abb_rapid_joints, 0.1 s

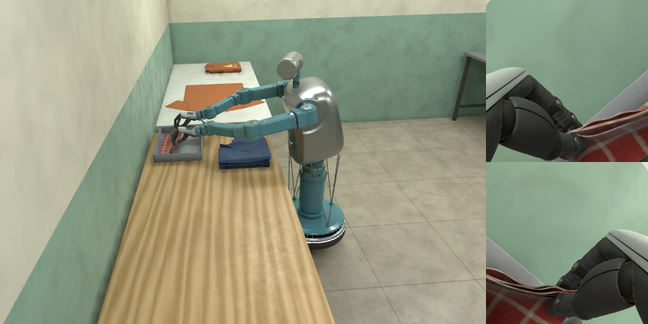R joints 94 16 -89 58 2 -42 87, 836 -111 84, 65 0 -76, 76 0 65, 1, tips 14 36 126, 20 51 126, 5 52 126. L joints 96 14 -92 58 4 -43 89, 834 103 81, 65 0 -76, -76 1 -65, 0, tips 14 -36 126, 21 -52 126, 4 -52 126. Torso joints 164. Base. Camera 591 2179 1018, -6 -88 -46, -100 8 -2
T_ROB_R: MoveAbsJ [94.2,15.6,-88.5,58.1,1.9,-42.4,87.3], vmax, fine, tool0;
T_ROB_R: g_MoveTo 0.8;
T_ROB_R: Set_thumb [14.4,36.1,126.3];
T_ROB_R: Set_index [20.1,51.3,125.8];
T_ROB_R: Set_middle [4.6,52.4,126.3];
T_ROB_L: MoveAbsJ [95.8,14.4,-92.3,57.6,3.6,-42.9,89.2], vmax, fine, tool0;
T_ROB_L: g_MoveTo 0.4;
T_ROB_L: Set_thumb [14.2,-36.5,125.7];
T_ROB_L: Set_index [21.3,-51.9,126.1];
T_ROB_L: Set_middle [4.3,-51.8,125.5];
Set_torso [164.0];
Set_base [0.0,0.0,0.0];

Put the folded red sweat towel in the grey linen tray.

T_ROB_R: MoveAbsJ [93.9,16.8,-88.5,60.9,2.8,-43.9,86.7], vmax, fine, tool0;
T_ROB_R: g_MoveTo 0.0;
T_ROB_R: Set_thumb [16.9,59.7,118.5];
T_ROB_R: Set_index [19.5,38.1,120.8];
T_ROB_R: Set_middle [4.8,45.5,122.7];
T_ROB_L: MoveAbsJ [95.7,15.6,-92.3,60.3,4.6,-44.4,88.5], vmax, fine, tool0;
T_ROB_L: g_MoveTo 0.0;
T_ROB_L: Set_thumb [16.6,-57.2,118.7];
T_ROB_L: Set_index [19.7,-38.1,120.5];
T_ROB_L: Set_middle [4.0,-46.3,123.4];
Set_base [-0.1,0.2,0.0];
